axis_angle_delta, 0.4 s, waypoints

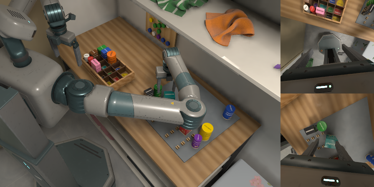R 486 -451 137, 0 1 -100, 52 -85 -1, 72. L 284 10 339, 0 0 -100, 0 -100 0, 128. Base. Camera -333 -711 1177, 55 28 -79, 46 -89 0

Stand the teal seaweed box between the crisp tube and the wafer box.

right position: 0.0 -2.6 -0.1; rotation: -0.34 -0.13 -0.93 1.1
left position: 0.0 0.0 0.0
base: 0.0 0.0 0.0
